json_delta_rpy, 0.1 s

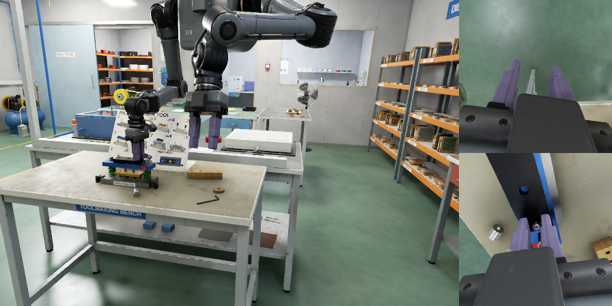R 291 -185 123, 1 -1 -100, -98 -22 0, 17. L 546 337 301, 29 11 -95, 11 -99 -8, 42. Base. Camera 1094 741 463, -83 -50 -26, -52 85 2

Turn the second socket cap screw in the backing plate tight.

{"right": {"rotation": {"roll": 0.0, "pitch": 0.3, "yaw": 12.1}}}
